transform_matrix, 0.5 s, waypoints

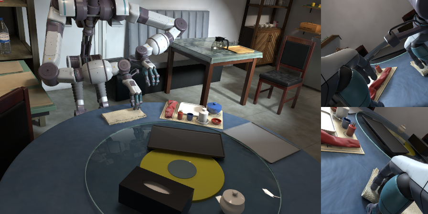R 622 99 30, 5 0 -100, 100 6 5, 34, tips 21 31 153, 30 85 154, 6 85 154. L 516 265 124, 44 3 -90, -90 -5 -44, 56, tips 21 -20 153, 30 -96 154, 6 -96 154. Base. Camera 2048 -608 794, -76 48 -43, 49 86 9
right matrix: -0.060 0.997 0.053 0.622 0.998 0.060 0.003 0.099 0.000 0.053 -0.999 0.030; gripper: 0.034; thumb: 0.021 0.031 0.153; index: 0.030 0.085 0.154; middle: 0.006 0.085 0.154
left matrix: 0.056 -0.896 0.440 0.516 -0.998 -0.049 0.027 0.265 -0.002 -0.441 -0.897 0.124; gripper: 0.056; thumb: 0.021 -0.020 0.153; index: 0.030 -0.096 0.154; middle: 0.006 -0.096 0.154
base: 0.000 0.000 0.000

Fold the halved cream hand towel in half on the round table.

right matrix: -0.060 0.997 0.054 0.622 0.998 0.059 0.002 0.099 -0.001 0.054 -0.999 0.022; thumb: 0.022 0.030 0.153
left matrix: 0.056 -0.898 0.437 0.517 -0.998 -0.051 0.025 0.265 0.000 -0.437 -0.899 0.124; middle: 0.006 -0.097 0.154
